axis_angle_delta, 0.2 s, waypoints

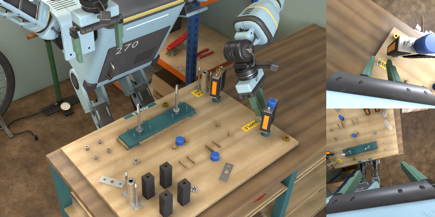R 334 -274 1179, 0 0 -100, 0 -100 0, 110. L 560 156 907, 44 17 -88, 36 -93 0, 33. Base. Camera 1187 -723 1762, -61 47 -64, 61 79 0

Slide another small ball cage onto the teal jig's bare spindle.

right position: 0.0 0.0 0.0
left position: 0.0 0.0 -0.5; rotation: 0.60 -0.73 -0.33 0.2
base: 0.0 0.0 0.0
